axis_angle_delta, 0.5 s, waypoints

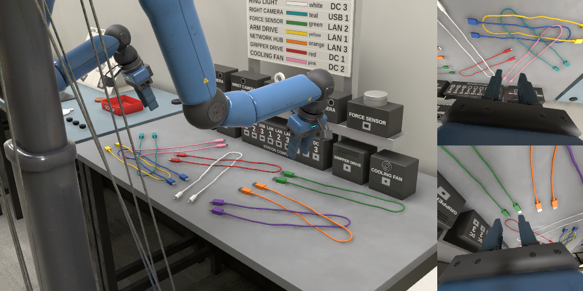R 503 -196 112, 9 37 -93, -99 14 -4, 34. L 304 223 207, 34 -5 -94, 13 99 0, 34. Base. Camera -461 -1048 654, 58 72 -38, 76 -64 -5

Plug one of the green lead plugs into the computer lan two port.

right position: 3.5 6.5 -3.9; rotation: 0.14 0.09 0.99 20.6
left position: 0.0 0.0 0.0; rotation: -0.97 0.03 -0.23 0.1
base: 0.0 0.0 0.0
